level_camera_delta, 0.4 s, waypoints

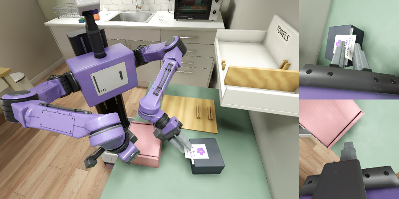R -87 491 249, 17 97 17, 70 0 -71, 0. L 108 541 301, 64 61 -47, -69 73 0, 22. Base. Camera 1418, -4 68 73, 100 6 0

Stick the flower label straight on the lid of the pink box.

R500500500 L501500500500500500478
